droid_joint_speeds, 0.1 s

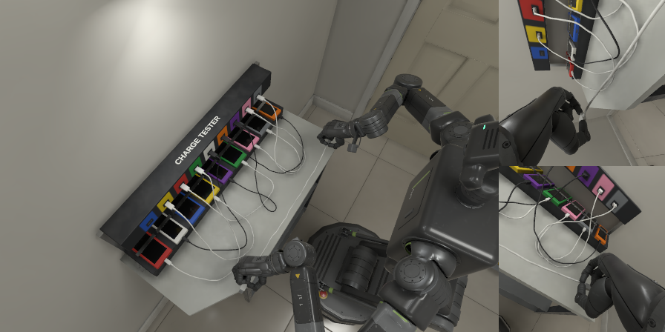R joints 60 52 -61 141 41 -101 77, 371 -180 88, 1 0 -100, 100 -6 1, 0, tips 18 39 106, 20 54 108, 6 45 63, -10 43 56, -22 42 51. L joints 45 72 -53 134 19 -101 35, 393 415 95, -2 71 -71, -100 -3 0, 5, tips 18 -33 106, 18 -60 108, 6 -45 63, -10 -42 56, -22 -42 51. Torso joints 280. Base. Camera 317 493 1049, 25 -41 -88, -87 -50 -1

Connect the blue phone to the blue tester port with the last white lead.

[-0.03, 0.07, 0.02, 0.05, 0.01, 0.04, 0.00, 1.00, 0.000, 0.000, 0.000, 0.000, 0.000, 0.000, 0.000, 0.000, 0.000, 0.000, 0.000, 0.000, 0.000, 0.000, 0.000, 0.02, -0.02, 0.00, 0.06, -0.01, -0.08, 0.00, 1.00, 0.000, 0.000, 0.000, 0.000, 0.000, 0.000, 0.000, 0.000, 0.000, 0.000, 0.000, 0.000, 0.000, 0.000, 0.000, 0.000, 0.155, 0.218, 0.37]
